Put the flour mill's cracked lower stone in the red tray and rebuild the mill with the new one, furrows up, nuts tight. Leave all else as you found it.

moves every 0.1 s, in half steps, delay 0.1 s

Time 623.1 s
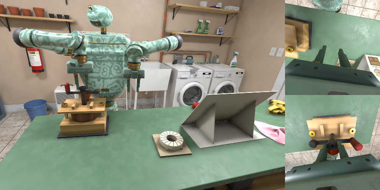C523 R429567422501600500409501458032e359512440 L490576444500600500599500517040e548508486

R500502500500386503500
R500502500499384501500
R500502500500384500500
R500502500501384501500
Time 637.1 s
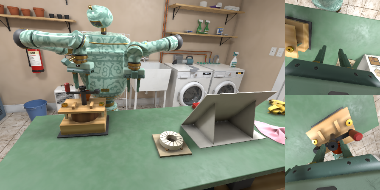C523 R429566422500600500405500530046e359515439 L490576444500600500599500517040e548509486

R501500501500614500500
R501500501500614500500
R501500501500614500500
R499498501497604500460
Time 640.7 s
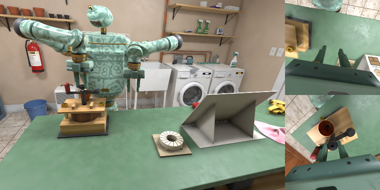C523 R429565422500600500599500488032e360502443 L490576444500600500599500517040e548509486

R479458521500502500500
R459460539500504500500
R435480552500512500500
R414508559501520501500
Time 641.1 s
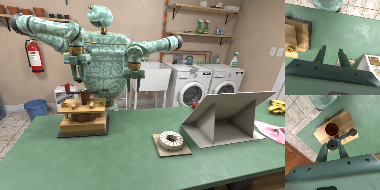C523 R423557427501600499599499486032e355498445 L490576444500600500599500517040e548509486

R406536550501526501500
R404554540501530501500
R410568529503532500500
R415576521503532500500
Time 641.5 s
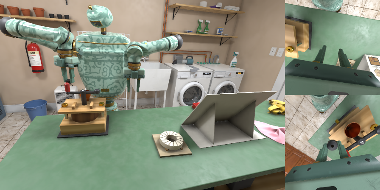C523 R402567437501600499593499464032e331504453 L490576444500600500599500517040e548509486

R422584511501532501500
R429590503499530501500
R439596499500530500500
R446600495500530500500
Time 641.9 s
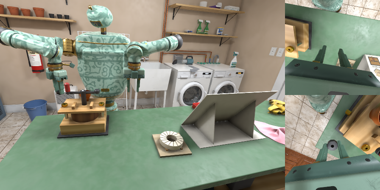C523 R388584438500600500584500446032e321513458 L490576444500600500599500517040e548509486

R456604493499526501500
R467606493499520501500
R479598496499512499500
R489588497499506499500
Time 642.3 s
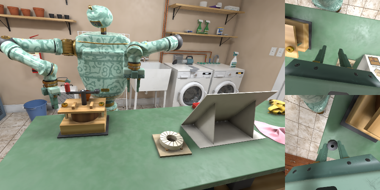C523 R380606437499600500574501433032e316525461 L490576444500600500599500517040e548509486

R496566499
R500546500
R501526499
R501516501
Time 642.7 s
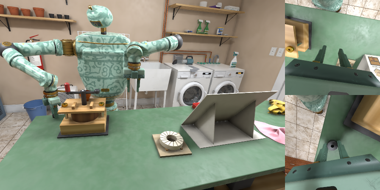C523 R378620437500600500573500431032e317532459 L490576444500600500599500517040e548509486

hold
hold
hold
R500504500500500500514
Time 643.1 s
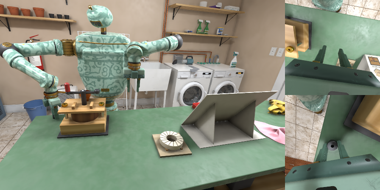C523 R379620437500600499573500431032e318533459 L490576444500600500599500517040e548509486

hold
hold
hold
R500494503
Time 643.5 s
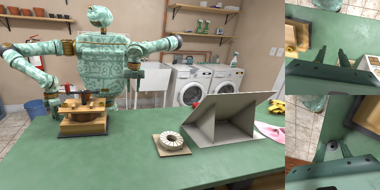C523 R379621436500600499573500431046e318533459 L490576444500600500599500517040e548509486

R499490501
R500480500
R499466501
R501444501500502500497
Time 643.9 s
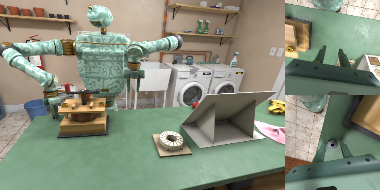C523 R378617437500600499573500431046e317531460 L490576444500600500599500517040e548509486

R507418499500504500497
R514398497501508501500
R521392496501516501500
R530392493501522501500
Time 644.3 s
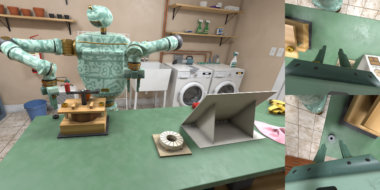C523 R381597436500600499568500427043e316523461 L490576444500600500599500517040e548509486

R534394491500526500500e521448487
R541394490500528500500
R545396488500528500500
R549400487501526501500
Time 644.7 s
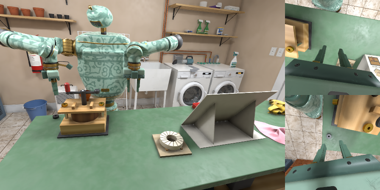C523 R389575434500600499553499415043e321512458 L490576444500600500599500517040e548509486

R555402484501528501500
R565408482500528500500
R573416480499528499500
R585432477500526500500
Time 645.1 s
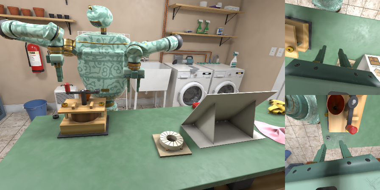C523 R402555430500600499534500406043e334502453 L490576444500600500599500517040e548509486

R594454472500526500500
R597488472500522500500
R593526474499516499500
R572550481499510499500
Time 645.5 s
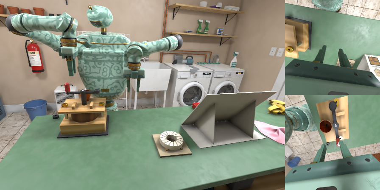C523 R422552424499600500519501402043e353499445 L490576444500600500599500517040e548509486

R544558487
R521546493
R507526499
hold
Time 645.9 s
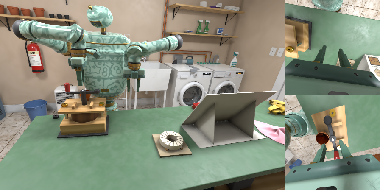C523 R429561422499600500517500401043e359504442 L490576444500600500599500517040e548509486

R499502501
hold
hold
hold
R501512499
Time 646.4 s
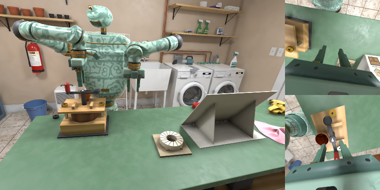C523 R429561422500600500517500401043e359504442 L490576444500600500599500517040e548509486

R504528499500498500500
R504544499
R503550500
R501536501
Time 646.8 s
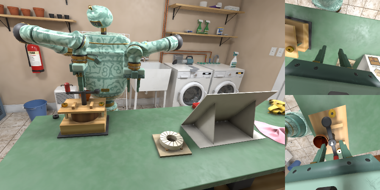C523 R429569422500600500518500402043e360509440 L490576444500600500599500517040e548509486

R499516501
R499504501
hold
hold
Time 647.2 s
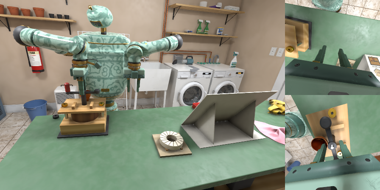C523 R429572422500600500518500402043e359510440 L490576444500600500599500517040e548509486

R500498500500500500460
R501498501500500500460
R500498500499500499473
hold
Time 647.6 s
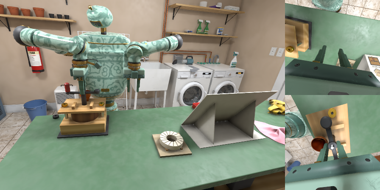C523 R429572422500600500518500402028e359510440 L490576444500600500599500517040e548509486

R500498500500500500500
hold
hold
R500488500
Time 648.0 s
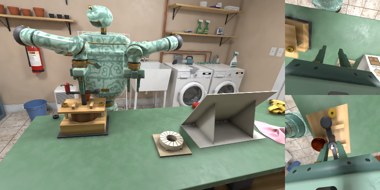C523 R429572422500600500518500402028e359510440 L490576444500600500599500517040e548509486

R500474500
R500452500
R497438497
R487442485
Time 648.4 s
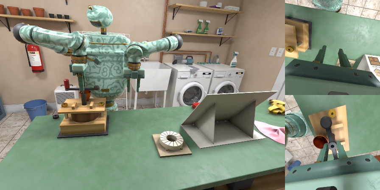C523 R429565422500600500518500402028e359508441 L490576444500600500599500517040e548509486

R471460469
R454494447
R440522430
R434542424
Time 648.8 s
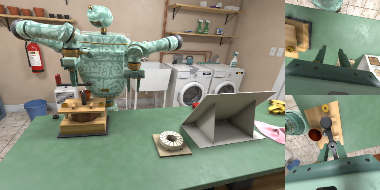C523 R422560413500600500518500402028e356504443 L490576444500600500599500517040e548509486

R437552427
R443562430
R444570434
R447576437
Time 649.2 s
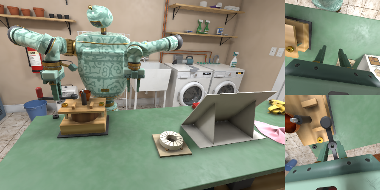C523 R409573397500600500518500402028e352510442 L490576444500600500599500517040e548509486

R451582441
R459588451
R466594458
R473600465
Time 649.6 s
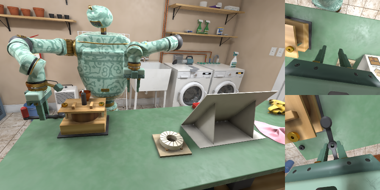C523 R399591386500600500518500402028e352521440 L490576444500600500599500517040e548509486

R480604475
R489598486
R496584493
R500564497
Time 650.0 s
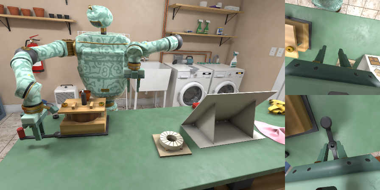C523 R394614381500600500518500402028e357537438 L490576444500600500599500517040e548509486

R503544500
R501526501
R503514503
R501504501
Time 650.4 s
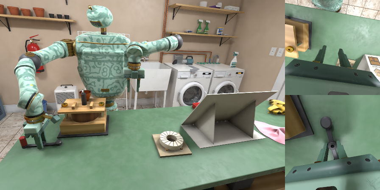C523 R395621380500600500518500402028e359541439 L490576444500600500599500517040e548509486

hold
hold
R500502503500500500517 L489498494500502500500
L477496489500510500500
R500494500 L470494485500534500500
